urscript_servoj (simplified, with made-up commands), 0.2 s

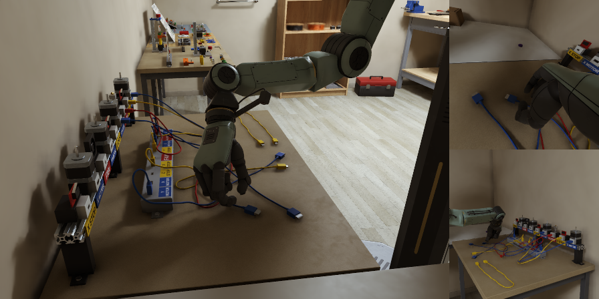R joints -67 18 73 39 -74 -35, 146 558 23, -38 -9 -92, -24 97 0, 12, tips 22 35 129, 23 78 131, 8 53 90, -13 49 79. Torso joints 717. Base. Camera -262 1023 434, 62 -65 -43, -73 -69 -1
servoj([-1.1661, 0.3165, 1.2769, 0.6872, -1.2864, -0.6033])
rq_move(229)
set_thumb([0.022, 0.035, 0.129])
set_index([0.023, 0.078, 0.131])
set_middle([0.008, 0.053, 0.090])
set_ring([-0.013, 0.049, 0.079])
set_torso([0.717])
set_base([0.000, 0.000, 0.0000])

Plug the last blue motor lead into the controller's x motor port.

servoj([-1.1867, 0.2956, 1.2893, 0.6835, -1.2670, -0.5922])
set_middle([0.007, 0.053, 0.089])
set_base([0.000, 0.000, 0.0005])
